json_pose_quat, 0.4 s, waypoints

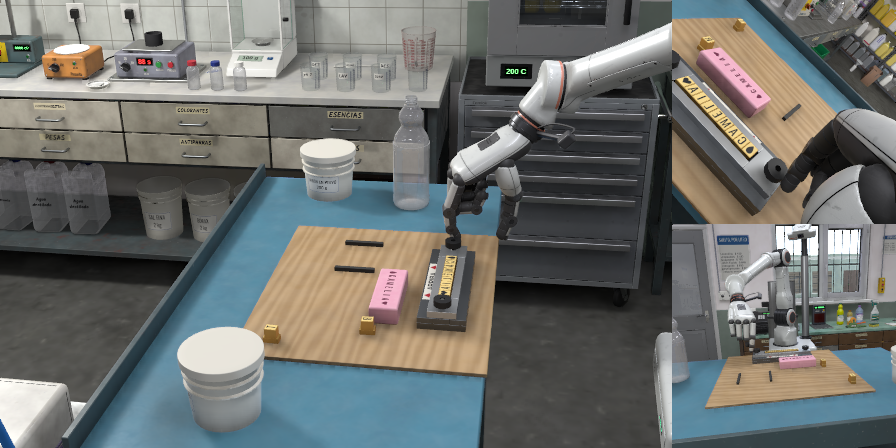R 498 -188 63, 1 0 -100, 96 29 0, 39, tips 21 25 177, 20 109 178, 9 62 105, -14 57 94, -30 55 84. Base. Camera 359 1329 795, 23 -87 -43, -97 -24 -4
{"arm": {"position": [0.498, -0.188, 0.063], "rotation": [0.003, 0.594, 0.805, 0.000], "gripper": 0.039, "thumb": [0.021, 0.025, 0.177], "index": [0.020, 0.109, 0.178], "middle": [0.009, 0.062, 0.105], "ring": [-0.014, 0.057, 0.094], "little": [-0.030, 0.055, 0.084]}, "base": [0.000, 0.000, 0.000]}

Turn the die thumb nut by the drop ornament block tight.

{"arm": {"position": [0.482, -0.171, 0.063], "rotation": [0.000, 0.591, 0.807, 0.000], "gripper": 0.038, "index": [0.022, 0.106, 0.178], "ring": [-0.014, 0.057, 0.093]}}
